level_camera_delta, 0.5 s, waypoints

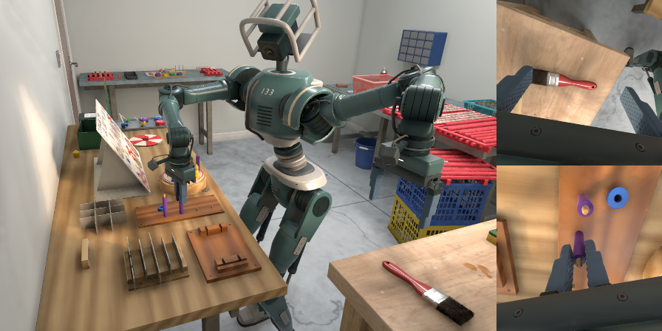R -201 577 1029, -1 100 0, -65 0 76, 16. L 309 357 625, 0 100 0, -50 0 87, 110. Base. Camera 642, 1 40 91, 100 -3 0

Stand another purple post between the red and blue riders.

R499487500500500500484 B500500500
